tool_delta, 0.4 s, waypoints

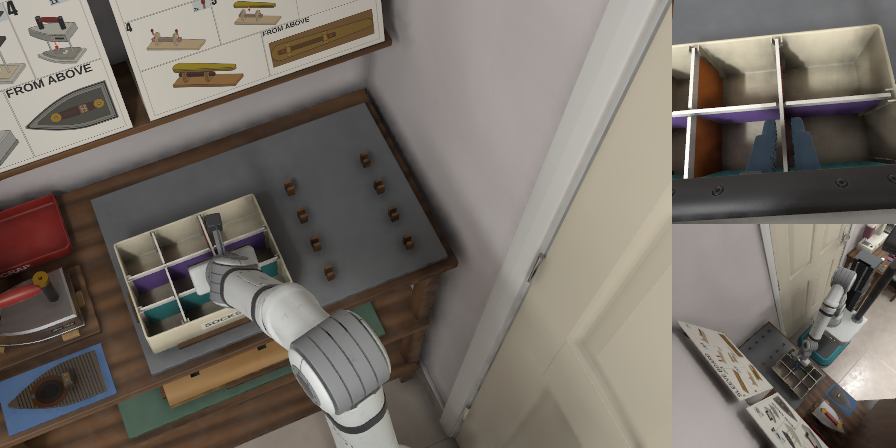R -203 1421 671, -24 81 54, 92 1 40, 14. Base. Camera 1505, 0 89 46, 100 0 0

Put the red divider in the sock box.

R512502415500500500540 B500500500
